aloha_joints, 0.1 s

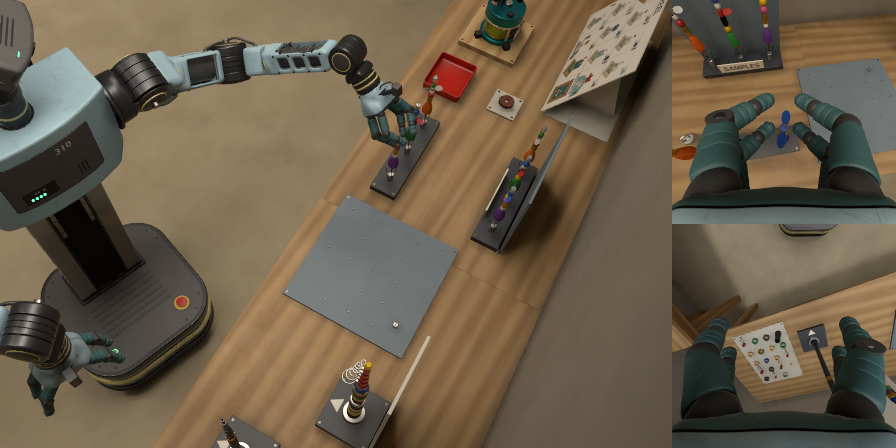R joints 129 33 -111 81 -59 97 134, 499 -172 1132, 0 0 -100, 0 100 0, 112, tips 19 -66 131, 19 66 131, -19 66 131, -19 -66 131. L joints -20 54 54 93 70 -69 72, 440 653 994, 76 12 -64, 16 -99 0, 21, tips 19 19 131, 19 -19 131, -19 -19 131, -19 19 131. Torso joints 665. Base. Camera 966 -86 2239, -32 34 -88, 66 75 5
[-0.344, 0.944, 0.947, 1.630, 1.215, -1.209, 1.252, 0.19, 0.019, 0.019, 0.131, 0.019, -0.019, 0.131, -0.019, -0.019, 0.131, -0.019, 0.019, 0.131, 2.254, 0.581, -1.934, 1.419, -1.025, 1.699, 2.339, 1.00, 0.019, -0.066, 0.131, 0.019, 0.066, 0.131, -0.019, 0.066, 0.131, -0.019, -0.066, 0.131, 0.665, 0.000, 0.000, 0.000]

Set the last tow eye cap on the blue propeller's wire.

[-0.342, 0.954, 0.955, 1.634, 1.217, -1.222, 1.262, 0.19, 0.019, 0.019, 0.131, 0.019, -0.019, 0.131, -0.019, -0.019, 0.131, -0.019, 0.019, 0.131, 2.254, 0.581, -1.934, 1.419, -1.025, 1.698, 2.339, 1.00, 0.019, -0.066, 0.131, 0.019, 0.066, 0.131, -0.019, 0.066, 0.131, -0.019, -0.066, 0.131, 0.665, 0.000, 0.000, 0.000]
